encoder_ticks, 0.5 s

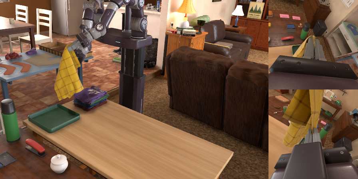R joints -27 39 48 75 12 -58 -35, 604 43 1185, 93 27 -26, 37 -79 49, 6. L joints 0 17 48 73 -62 -31 -124, 643 90 1298, 75 -45 -48, -40 -89 21, 7. Torso joints 973. Base. Camera 1645 1269 1711, -75 -52 -40, -58 81 5
1741,2492,2596,2903,2186,1393,1655,6,2050,2239,2597,2876,1339,1698,641,7,973,0,0,2048

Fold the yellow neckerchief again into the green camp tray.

1695,2534,2592,2859,2232,1376,1760,0,2062,2258,2559,2869,1181,1696,586,7,973,0,0,2048
